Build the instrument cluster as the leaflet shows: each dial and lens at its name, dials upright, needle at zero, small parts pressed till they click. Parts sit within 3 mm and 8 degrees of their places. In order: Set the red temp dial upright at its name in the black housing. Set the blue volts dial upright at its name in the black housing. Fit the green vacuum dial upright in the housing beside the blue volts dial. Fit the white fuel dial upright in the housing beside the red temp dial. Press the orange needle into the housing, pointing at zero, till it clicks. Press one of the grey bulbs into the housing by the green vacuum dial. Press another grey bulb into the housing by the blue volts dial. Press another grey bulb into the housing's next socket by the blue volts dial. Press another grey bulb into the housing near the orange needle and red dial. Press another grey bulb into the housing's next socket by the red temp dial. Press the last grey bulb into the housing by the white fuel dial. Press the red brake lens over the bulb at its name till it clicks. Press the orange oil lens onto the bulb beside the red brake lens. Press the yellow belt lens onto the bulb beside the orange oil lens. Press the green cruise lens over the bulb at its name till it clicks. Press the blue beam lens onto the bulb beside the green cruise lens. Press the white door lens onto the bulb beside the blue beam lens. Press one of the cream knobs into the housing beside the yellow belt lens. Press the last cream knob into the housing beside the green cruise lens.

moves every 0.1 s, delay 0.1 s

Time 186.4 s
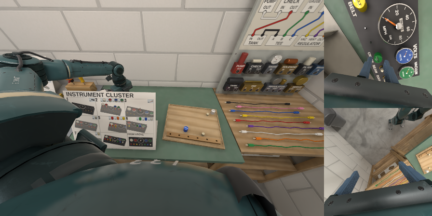C547 R638536230500600500415500552110e607499165 L444620379501600501565499576032e403540322 E531547

hold
L500502500
hold
hold
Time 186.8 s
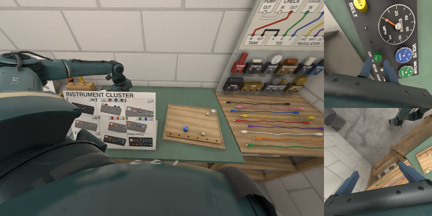C547 R638536230500600500415500552110e607499165 L444620379501600500565499576032e402540322 E531547

hold
B502496501
B505491503
B509484505
B512478506
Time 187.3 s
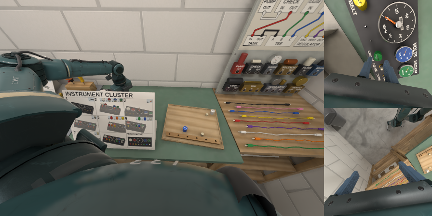C547 R638535230500600500415500552110e606499165 L444620379501600500565499576032e402540322 E531547

B515472507
B517469508
B519466510
B520465510
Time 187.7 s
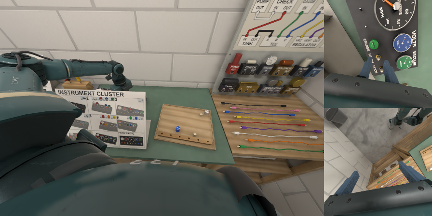C547 R638536230500600500415500552110e605499165 L444620379501600500565499576032e401540322 E531547

B520465510
B518468509
B516470508
L499500500 B514474507
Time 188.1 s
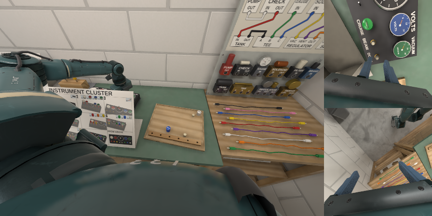C547 R638536230500600500415500552110e605499165 L444620379501600500565499576032e401540322 E531547

B512479506
B508485505
B504492503
hold
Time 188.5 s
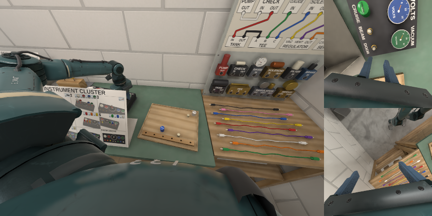C547 R638536230500600500415500552110e606499165 L444620379501600500565499576032e402540322 E531547

hold
hold
hold
hold
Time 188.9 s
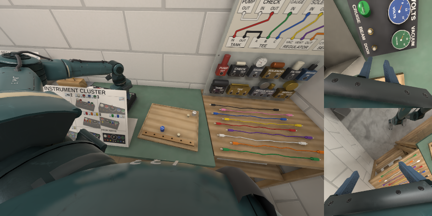C547 R638535230500600500415500552110e607499165 L444620379501600500565499576032e403540321 E531547

R500501500 L500501500
R500504500e500504500 L500504500e500504500
R500506500e500506500 L500506500e500506500
R500504500e500505500 L500504500e500505500
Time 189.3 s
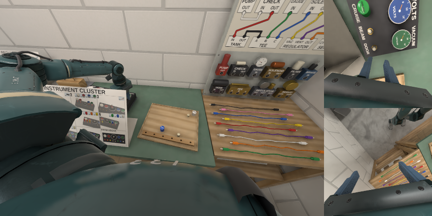C547 R638536230500600500415500552110e607499165 L444620379501600500565499576032e403539322 E531547

hold
L500500500
hold
hold
L516500502500505500505
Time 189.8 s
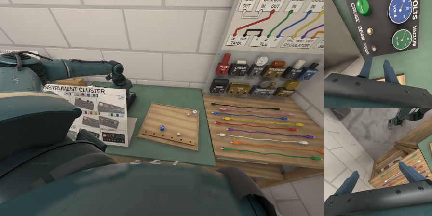C547 R638535230500600500415500552110e607499165 L444620379501600500565499576032e402540322 E531547

L533500505500510500500
L547500504500513500500
L552501499500515500500
L553501492500516500500
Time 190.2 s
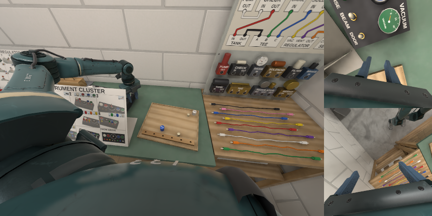C547 R638536230500600500415500552110e607499165 L459620380501600500575499566037e409540327 E531547

L553501487500516500500e528500516
L550501480500516500500e526498514
L548502473500516500500
L542503466500516500500
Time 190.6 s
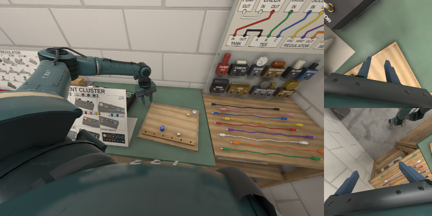C547 R638536230500600500415500552110e607499165 L480621374500600500589500546037e421540334 E531547

L538503461500516500500
L531504456500516500500
L526506453500516499500e511499504
L520508453500515499500
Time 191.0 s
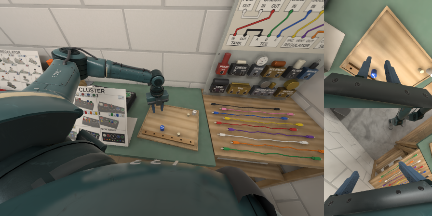C547 R638535230500600500415500552110e607499165 L496622357500600501597500523037e428541337 E531547

L514510456500513500500
L508513465499511500500
L503514476499509500500
L501510487
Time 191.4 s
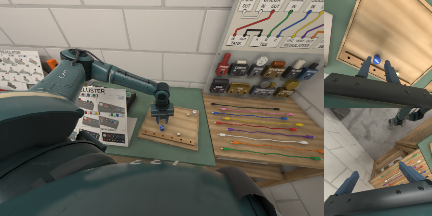C547 R638536230500600500415500552110e607499165 L501627340500600500600500505037e431543338 E531547

hold
hold
hold
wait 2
L499500501
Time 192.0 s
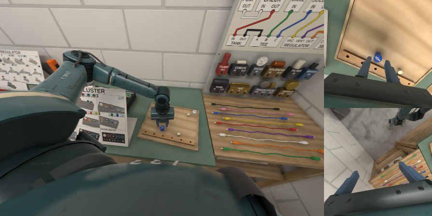C547 R638536230500600500415500552110e607499165 L501629338500600500600500503037e432544338 E531547

hold
hold
hold
L500508500
L500515500
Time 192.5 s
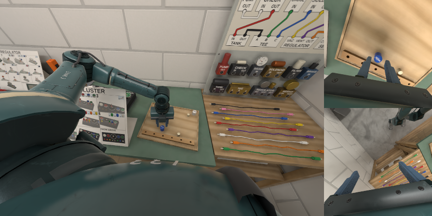C547 R638536230500600500415500552110e607499165 L501629338500600500600500503037e432544338 E531547

L499516500
L499511500
L500506500
L500503500
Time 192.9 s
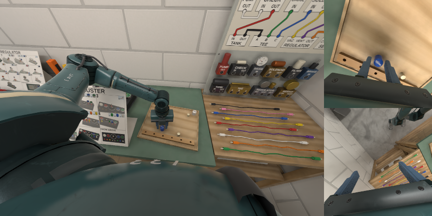C547 R638536230500600500415500552110e607499165 L501634338500600500600500503037e433547338 E531547

hold
hold
L500500500500501500463
hold
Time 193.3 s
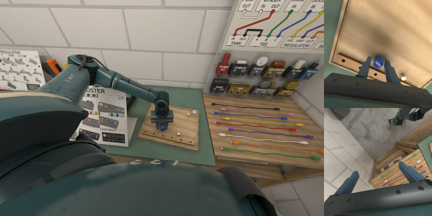C547 R638536230500600500415500552110e607499165 L501635338500600500600500503037e433547338 E531547

L500500500500500500500
hold
L500498500
L500487500
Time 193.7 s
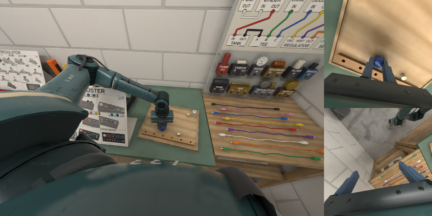C547 R638536230500600500415500552110e607499165 L501635338500600500600500502024e433547338 E531547

L500475501
L499468507500499500500
L497467515500497500500
L491468528500496500500e488483497
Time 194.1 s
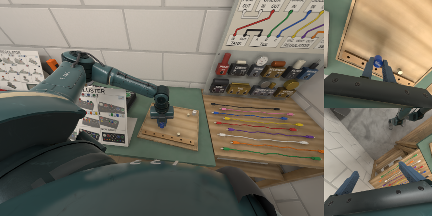C547 R638536230500600500415500552110e607499165 L501626339500600500600500503024e431543338 E531547

L485471540500496500500
L479477547500495500500
L474483547500495500500
L469487545500496500500
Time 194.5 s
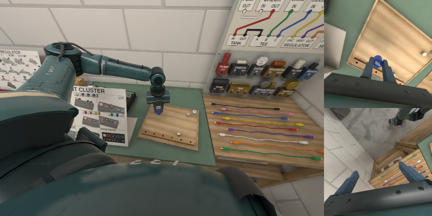C547 R638535230500600500415500552110e607499165 L495614355501600500600499509024e425538336 E531547

L464490543500496501500
L460493540501495501500e486496492
L457495535501495500500e484497492
L452497530501496500500e482499490
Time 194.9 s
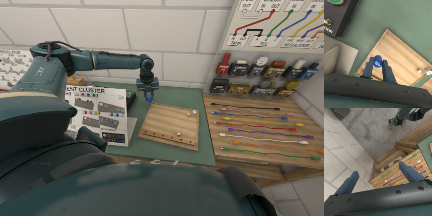C547 R638535230500600500415500552110e607499165 L480609372500600500599500516024e419537333 E531547

L449499524500496500500
L447501520500495500500
L446502514500495500500
L444504508500496501500
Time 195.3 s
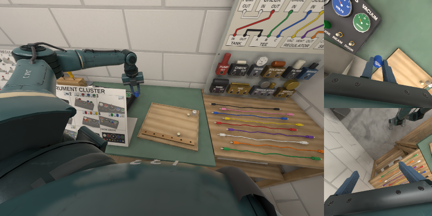C547 R638536230500600500415500552110e607499165 L459609384501600500597499522024e411537328 E531547

L444506503500496501500
L448509498500496500500
L454512495500496500500
L465515494500496501500
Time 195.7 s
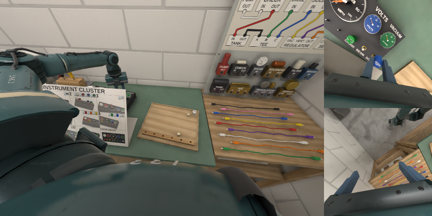C547 R638536230500600500415500552110e607499165 L436612385501600500596499528024e401539321 E531547

L477515495
L489510497500499500500
L496504499
hold
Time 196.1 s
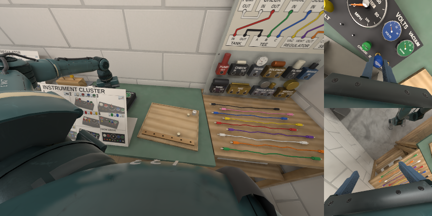C547 R638536230500600500415500552110e607499165 L425617383501600500595499532024e398540317 E531547

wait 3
L501500500
hold
L501500499
hold
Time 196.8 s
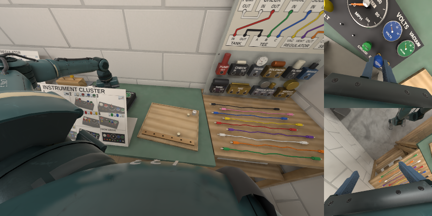C547 R638536230500600500415500552110e607499165 L425617383501600500595499532024e398540317 E531547

hold
hold
L500503501
L500507501
L500512501
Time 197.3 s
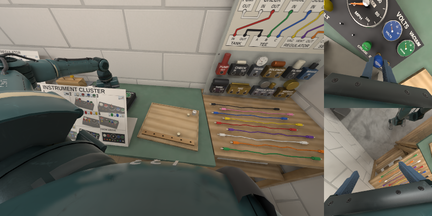C547 R638536230500600500415500552110e607499165 L425618383501600500595499532024e398540317 E531547

L500515500
L499515500
L499512500
L500506500
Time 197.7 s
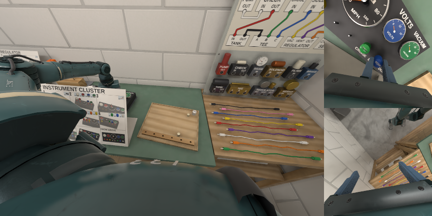C547 R638536230500600500415500552110e607499165 L425624383501600500595499532024e399541318 E531547

hold
hold
L500506500
L500511500
L500514500
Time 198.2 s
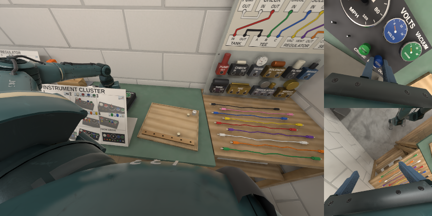C547 R638536230500600500415500552110e607499165 L425625384501600500595499532024e399541319 E531547

L500516500500500500500e504500505
L499517500
hold
L499512500
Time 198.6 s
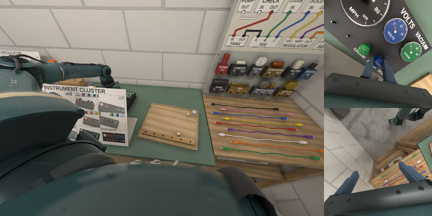C547 R638536230500600501415499552110e607499166 L425626385501600501595499532024e400541321 E531547

L499506500
L500501500
L500498500
L500497500
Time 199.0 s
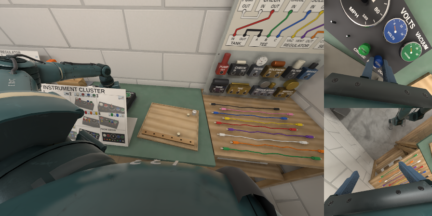C547 R638536230500600500415500552110e607499165 L425625383501600501595499532024e399540319 E531547

hold
hold
L500497500499500500510
L500497500499500500508
hold
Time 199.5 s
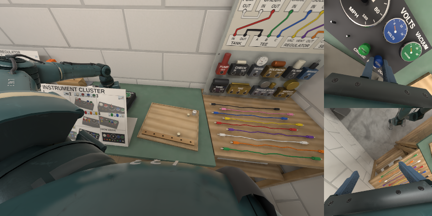C547 R638535230500600500415500552110e607499165 L425625383501600500595499532025e399540318 E531547

hold
L500494500
L500482500
L507477503500496500500
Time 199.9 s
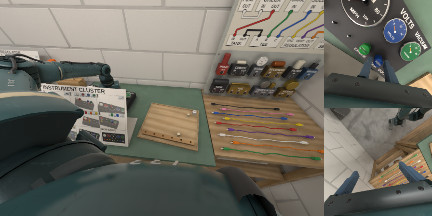C547 R638536230500600500415500552110e607499165 L425624383501600500595499532032e399540318 E531547

L520481510500489500500
L534489516500482500505
L545493519500477500500
L551496518500475500500
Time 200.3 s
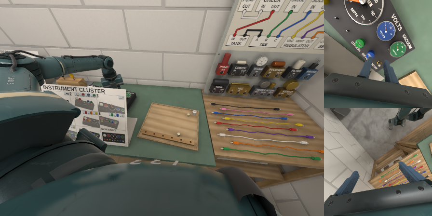C547 R638536230500600500415500552110e607499165 L432616387501600500589499546033e402539322 E531547

L553497515500474500500e535498525
L554498512500474500500e535497521
L554498511501474500500e537498521
L555499507500474500500
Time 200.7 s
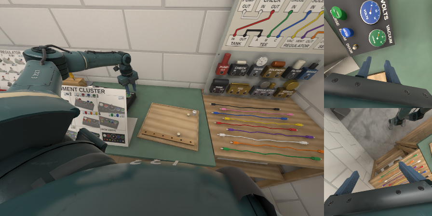C547 R638536230500600500415500552110e607499165 L454614394501600500566499575037e417539332 E531547

R500500500 L555499505500474500500
L555500502500474500500
L555501499501473500500
L556501496501473500500
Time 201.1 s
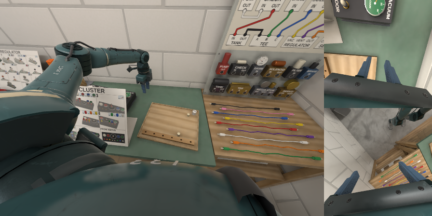C547 R638535230500600500415500552110e607499165 L478613396501600500533500594037e433539339 E531547

L555502493500474500500e539501505
L554503490500474500500e541500504
L553502489501474500500
L553503486501474500500
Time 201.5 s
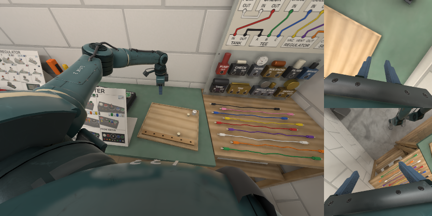C547 R638535230500600500415500552110e607499165 L501614393500600500495500600037e450540341 E531547

L552504483500474499500
L551506480500474499500
L550507478500474500500e539504492
L549508475500474500500e539503490
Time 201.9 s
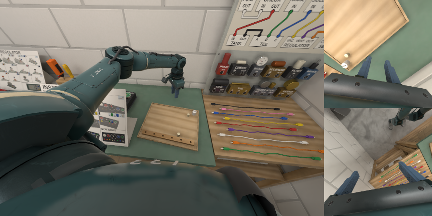C547 R638536230500600500415500552110e607499165 L524616386500600501458499591037e467542340 E531547

L547509473500474500500e537505488
L543513472500475500500
L538516472500476500500
L530518476501479499500
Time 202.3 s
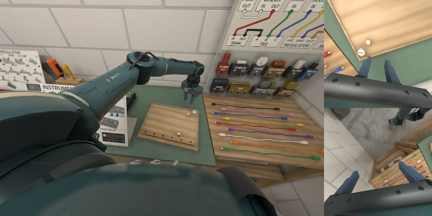C547 R638536230500600500415500552110e607499165 L544620375499600500427499569037e483545335 E531547

L519521483501484499500
L509517492500489500500
L504509496
hold
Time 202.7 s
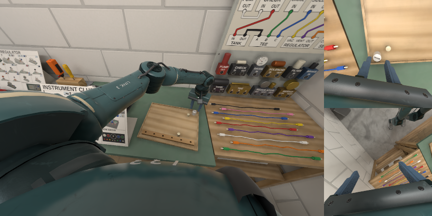C547 R638535230500600500415500552110e607499165 L553628368499600501413499549037e491550331 E531547

hold
hold
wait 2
L499500501
hold
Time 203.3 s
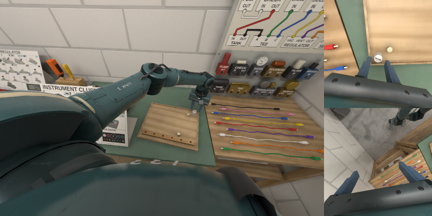C547 R638535230500600500415500552110e607499165 L553628367499600501412499548037e492551330 E531547

hold
hold
L500508499
L500515499
